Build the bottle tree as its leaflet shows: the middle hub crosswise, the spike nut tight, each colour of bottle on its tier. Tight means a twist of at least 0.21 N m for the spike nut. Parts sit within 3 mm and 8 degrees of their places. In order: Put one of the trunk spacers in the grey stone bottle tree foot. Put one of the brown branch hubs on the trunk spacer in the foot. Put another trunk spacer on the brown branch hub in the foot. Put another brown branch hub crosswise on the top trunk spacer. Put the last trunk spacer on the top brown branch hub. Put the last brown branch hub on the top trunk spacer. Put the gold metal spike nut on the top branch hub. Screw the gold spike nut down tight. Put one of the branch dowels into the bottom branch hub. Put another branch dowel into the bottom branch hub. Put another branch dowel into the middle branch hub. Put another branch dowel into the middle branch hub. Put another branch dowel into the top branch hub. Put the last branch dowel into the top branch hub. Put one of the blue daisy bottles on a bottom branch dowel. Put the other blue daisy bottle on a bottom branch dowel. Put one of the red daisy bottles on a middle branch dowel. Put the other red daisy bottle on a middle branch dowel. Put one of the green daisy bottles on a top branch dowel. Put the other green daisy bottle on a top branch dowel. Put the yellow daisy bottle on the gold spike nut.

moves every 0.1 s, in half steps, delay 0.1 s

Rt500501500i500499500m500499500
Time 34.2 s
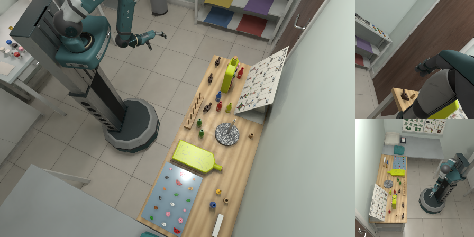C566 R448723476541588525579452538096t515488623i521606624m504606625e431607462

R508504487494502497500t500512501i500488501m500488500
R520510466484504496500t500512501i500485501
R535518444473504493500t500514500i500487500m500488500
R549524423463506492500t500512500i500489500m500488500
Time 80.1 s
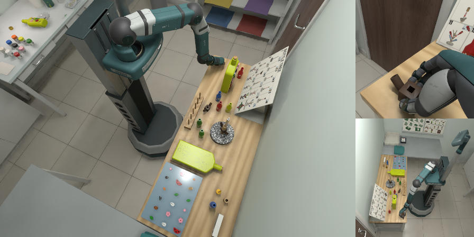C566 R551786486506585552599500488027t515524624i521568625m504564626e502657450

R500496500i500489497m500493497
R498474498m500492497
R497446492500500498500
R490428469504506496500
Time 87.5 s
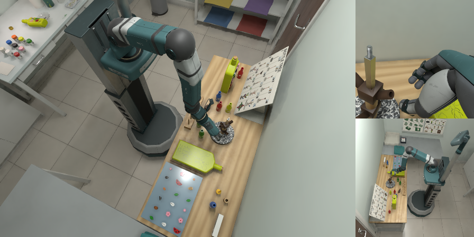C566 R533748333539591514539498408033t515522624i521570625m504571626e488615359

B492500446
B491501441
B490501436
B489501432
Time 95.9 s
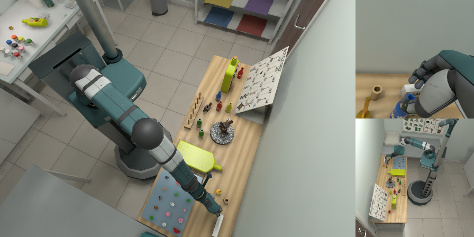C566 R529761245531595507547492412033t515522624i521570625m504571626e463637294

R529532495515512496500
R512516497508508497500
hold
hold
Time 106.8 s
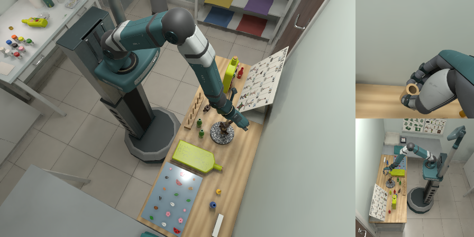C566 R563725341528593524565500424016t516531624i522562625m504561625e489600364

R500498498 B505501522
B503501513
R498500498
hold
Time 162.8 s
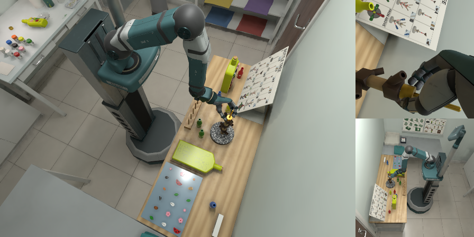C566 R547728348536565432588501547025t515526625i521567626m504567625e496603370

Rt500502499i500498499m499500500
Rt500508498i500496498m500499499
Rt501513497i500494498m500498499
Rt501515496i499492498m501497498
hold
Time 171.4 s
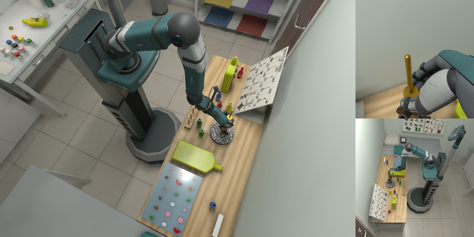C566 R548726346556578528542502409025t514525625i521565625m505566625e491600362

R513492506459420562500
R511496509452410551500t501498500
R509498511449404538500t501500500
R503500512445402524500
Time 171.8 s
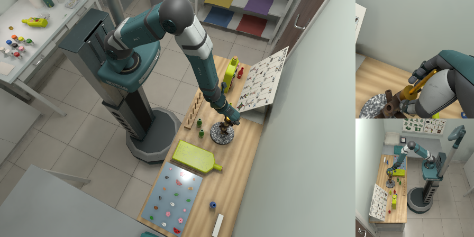C566 R548726346503599515582506444034t515522624i521570625m505570625e487592366

R498502514440402511500t500501500
R494506513432408498500
R490510513425416485500
R489514511424430475500
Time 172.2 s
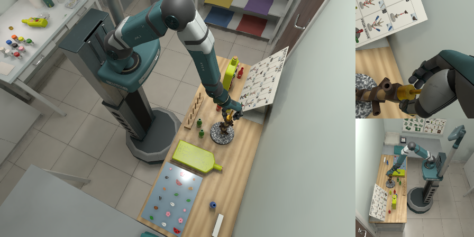C566 R548726347498594467600505509033t515522624i521571625m505570625e488593370

R489516509427446467500
R491512507451468474500
R496506504479488489500
hold
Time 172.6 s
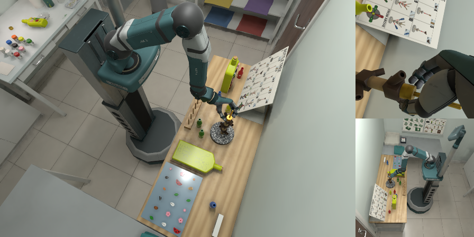C566 R547728348534566433589501546033t515523624i521571625m505570625e495602370

hold
Rt500503500i500497500m499497500
Rt500504500i500495500m499496500
Rt500504500i500495500m500496500
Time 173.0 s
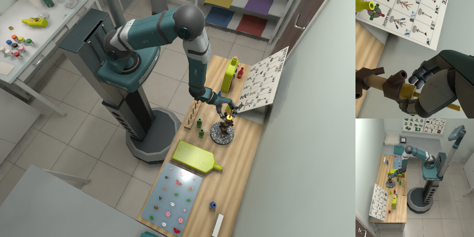C566 R547728348535564432588501547032t515523624i521570625m504570625e496603370

Rt500504500i500495500m500496500
Rt500504500i500495500m500496500
Rt499500500i500499500m500501500
Rt500505499i500496499m500499500
Rt501510498i499494498m500497499
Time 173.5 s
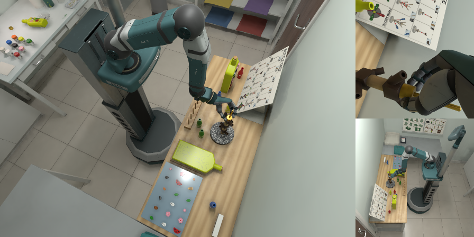C566 R547728348535565432588501547023t515527624i521565626m504566625e496603370

Rt501513496i499492497m500496498
hold
Rt501513497i500490498m500495499
R502498498511506505500
R504494496525514513500
R507494493544530523500
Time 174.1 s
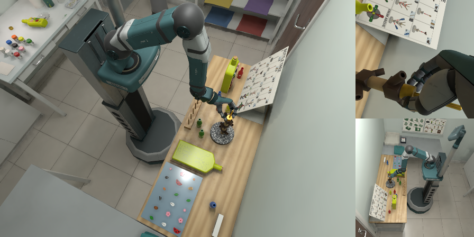C566 R547728348531569435590501544021t515528624i521564626m504564625e495602370

R511492491561546529500
R511492489570564524500
R510492487571580514500
R508494487568592504500
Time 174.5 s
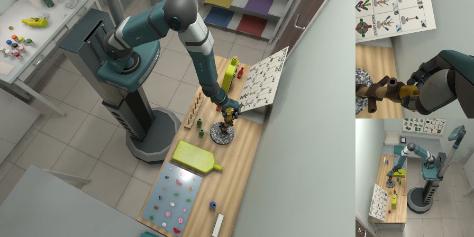C566 R548727347498595468600505508020t515528624i522563626m504563625e490594370

R504494486563596493500
R497496488557598478500
R493498487552596466500
R489500491548592451500
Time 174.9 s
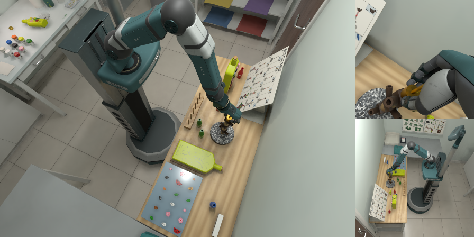C566 R548727347502599515582507444020t515528625i522562626m503564625e488593366

R485502492545584439500
R484504496538570430500t502514496i499494498
R484506498531552425500
R486504498520532446500
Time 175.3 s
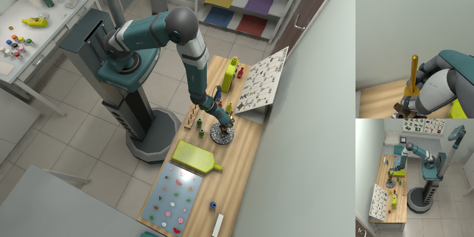C566 R548727346557577528541503409020t514528625i521562626m503564625e490599363

R492500499509512477500
hold
hold
R502494500496492516500t503511497i500494498m501496499
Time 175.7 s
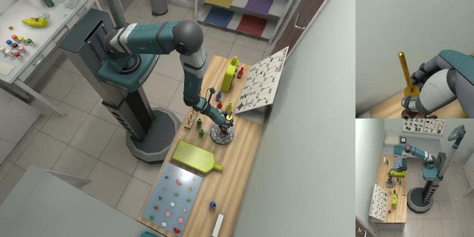C566 R547727346572564526533502405020t514528624i521562626m503564625e494607360

R506490501490482533500t501505499i500497499m500498499
R510486501480468552500t500499500i500501500m500501500
R512484501472450565500t500498500i500503500m500503500
R514486504462432566500t500496500i500505500m500505500
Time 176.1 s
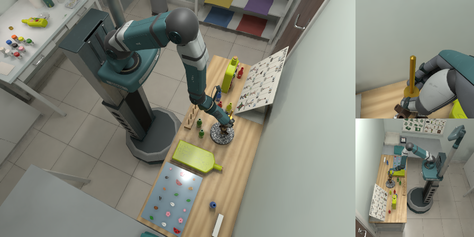C566 R548726346547584528547503412024t514526625i521563626m504565625e491599362

R513492506457416559500t500495500i500508500m500506500
R511496509450406549500i500506500m500504500
R507498513447402536500t501499500
R502500514443402522500t501501500
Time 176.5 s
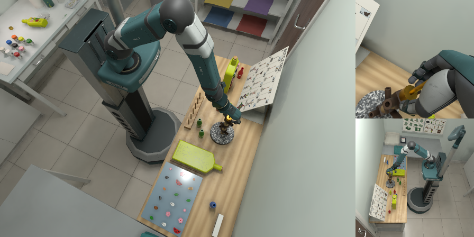C566 R548726346497600508589507454035t514521625i521571626m504571625e487592366

R498502514439404509500
R492506513432410496500
R490512513425418483500
R489516511425432471500
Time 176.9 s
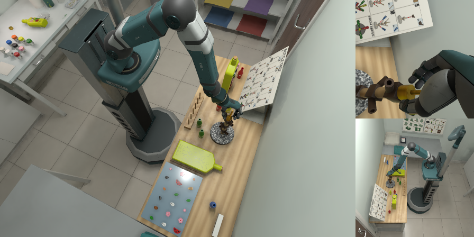C566 R548726347504591458598504519034t515522625i521571626m504571625e489593370

R489516509431450468500
R491510505456472477500
hold
hold
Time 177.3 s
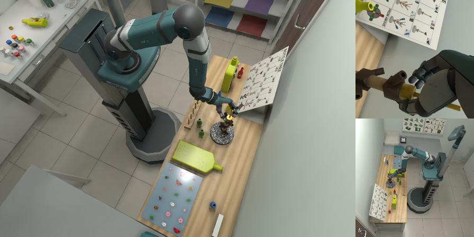C566 R547728348535565432588501547034t515522625i521571626m504571625e495602370

R500500498500500500500
hold
R500500500t500506500i500494500m500495500
hold
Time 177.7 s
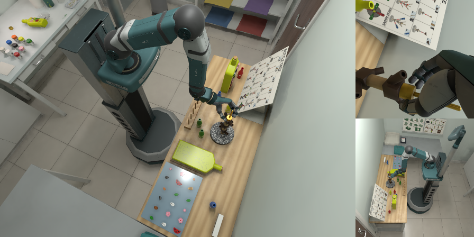C566 R547728348536564432588501547034t515523625i521571626m504571625e496603370

Rt500506500i500494500m500495500
Rt500501500i500494500m500495500
Ri500499500m500495500
Rt500504499i500497499m500499500
Rt501511498i499494498m501499499
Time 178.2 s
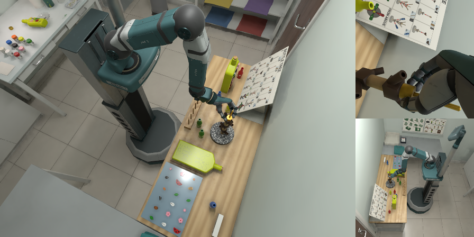C566 R547728348536564432588501547024t515526625i522565626m504564626e496603370

Rt501515496i499491497m501497498
Rt501515496i499490497m500496498
hold
R500500498502502500500
R502498498513508508500
R504496496528516517500
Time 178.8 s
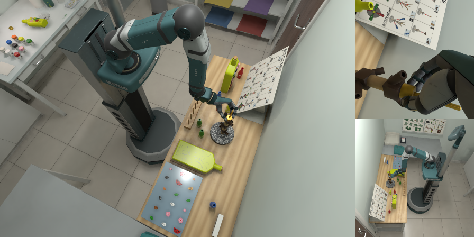C566 R547728348534566433589501546021t515528625i521564626m504565625e496603370

R507494493548532524500
R509492491563550528500
R511492489572568523500
R510492487571582514500
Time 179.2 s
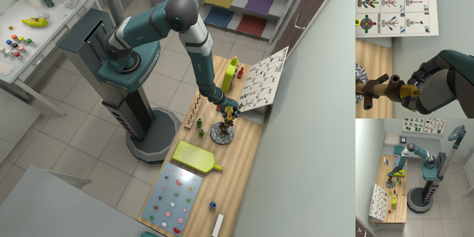C566 R548728348505591458598504520020t514529624i521564625m504564625e490595370

R506494487566592502500
R502496486562598489500
R497496488555598476500
R493498489551596464500
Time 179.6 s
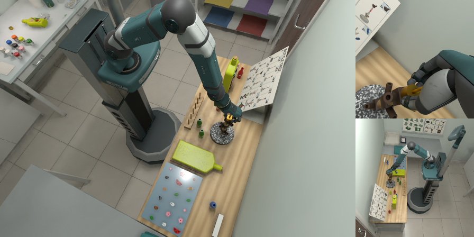C566 R548727347495600508589508456020t515529624i521563625m504564625e488593367

R489500491546590449500
R485502492544582437500
R484506496537566428500
R484506498531550427500
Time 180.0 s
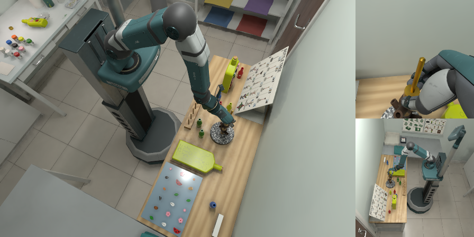C566 R548727346546584529548503412020t514529625i521562625m504565625e489596363

R488504499518528452500
hold
R496498500
hold
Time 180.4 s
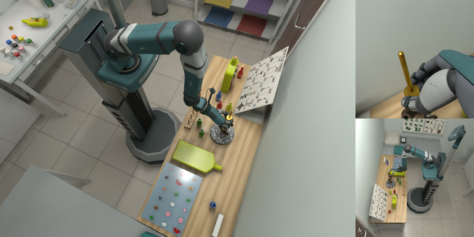C566 R547727346572564526533502406020t514529625i521563625m504565625e494607360

Rt503512497i500494498
R500496500496494514500t501505499i500497499m500498499
R504492500491486529500t500499500i500501500m500501500
R508488501482470548500t499497500i500503500m500503500
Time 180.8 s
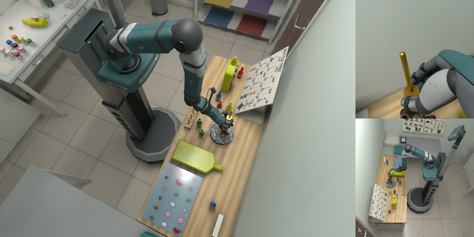C566 R547727346567569527535502406022t514528625i521563625m504565625e494606360

R512486501474454563500t500496500i500505500m500505500
R514488504464436566500t500495499i500506500
R513492506459420562500t501497499m500503500
R511494509452410551500t501499500
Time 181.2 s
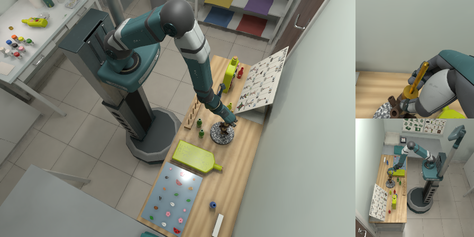C566 R548726346521595525566505425032t514523624i521569625m503570625e488594364

R509496511449404536500
R503500512445402524500
R498504514440404511500
R494508513432408498500m501500500
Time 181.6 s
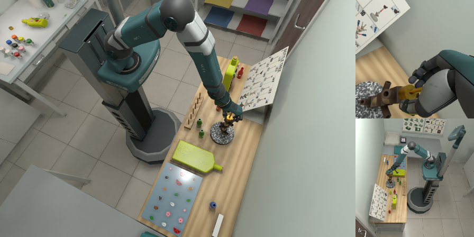C566 R548726347491599487598507484034t515522625i521571625m503571625e488592368

R490510513425414485500
R489514511424430475500
R489516509427446467500
R491512507451468474500
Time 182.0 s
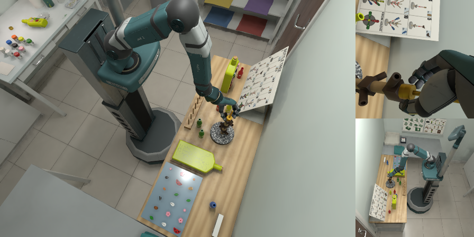C566 R547727348523577441592502539034t515522625i521571625m504571625e491596370

R496506504479488488500
hold
R498500498
hold
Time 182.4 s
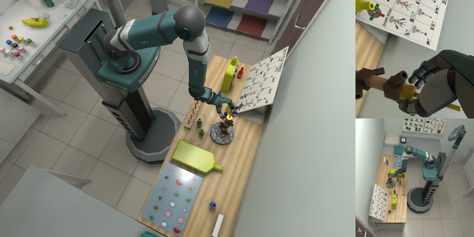C566 R547728348536564432588501547034t515522625i521571625m504571625e496603370

hold
R500500500t500506500i500495500m500496500
hold
Rt500506500i500494500m500496500
Rt500505500i500494500m500496500
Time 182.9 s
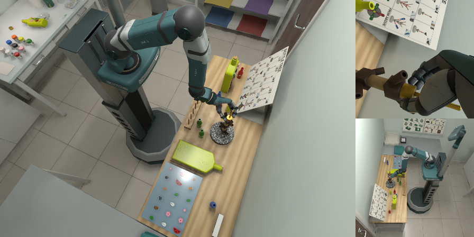C566 R547728348536564432588501547026t515526625i521567626m505568625e496603370

Rt500500499i500499500m500496501
Rt500503499i500497499m499500500
Rt501509498i499494498m500499499
Rt501514497i499491498m500497498
Rt501514496i499491497
Rt501514496i500490497m500495498
R502498498506502503500
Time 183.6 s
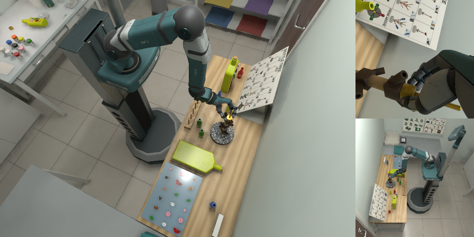C566 R547728348536564432588501547021t515529624i521565626m504566625e496603370

R502496496517510510500
R505494495534522518500
R509492491553538526500
R511492489565556528500
